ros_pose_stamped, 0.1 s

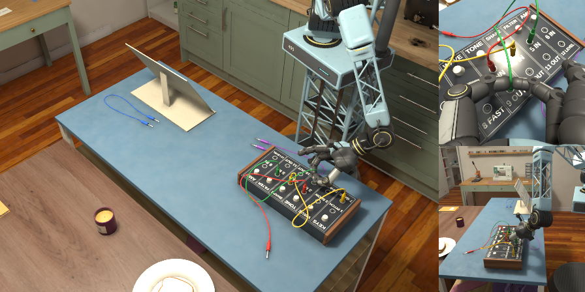R 472 453 99, 63 -35 -69, -50 -87 -1, 0, tips 0 -14 156, 30 96 176, 0 8 157, -30 95 176. Base. Camera 1332 1197 1325, -38 -60 -70, -84 54 0
pose: {position: {x: 0.4721, y: 0.4530, z: 0.0993}, orientation: {x: 0.888, y: -0.240, z: 0.379, w: 0.097}}
gripper: {position: 0.0000}
thumb: {thumb_x: 0.0000, thumb_y: -0.0135, thumb_z: 0.1556}
index: {index_x: 0.0303, index_y: 0.0963, index_z: 0.1758}
middle: {middle_x: 0.0000, middle_y: 0.0082, middle_z: 0.1574}
ring: {ring_x: -0.0303, ring_y: 0.0953, ring_z: 0.1757}
base: {forward: 0.0000, left: 0.0000, turn_left: 0.000}

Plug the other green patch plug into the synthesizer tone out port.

pose: {position: {x: 0.4713, y: 0.4527, z: 0.0896}, orientation: {x: 0.888, y: -0.238, z: 0.380, w: 0.098}}
thumb: {thumb_x: 0.0000, thumb_y: 0.0012, thumb_z: 0.1480}
index: {index_x: 0.0303, index_y: 0.0943, index_z: 0.1767}
middle: {middle_x: 0.0000, middle_y: -0.0148, middle_z: 0.1427}
ring: {ring_x: -0.0303, ring_y: 0.0941, ring_z: 0.1758}
base: {forward: -0.0001, left: 0.0000, turn_left: 0.001}
